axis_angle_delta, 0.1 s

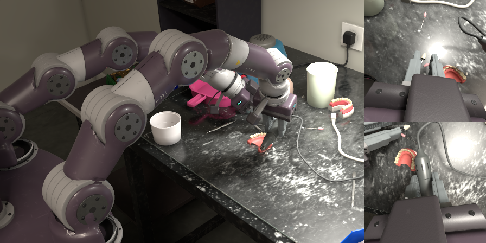R 618 -164 100, 26 20 -94, 36 -93 -10, 26. L 705 -65 53, 50 -53 -69, -76 -64 -5, 20. Camera -198 -897 835, 49 68 -54, 77 -63 -9

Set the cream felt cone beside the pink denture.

right position: 0.0 0.0 0.1; gripper: 0.0
left position: 0.2 -0.3 -0.2; rotation: 0.92 -0.01 -0.40 0.6
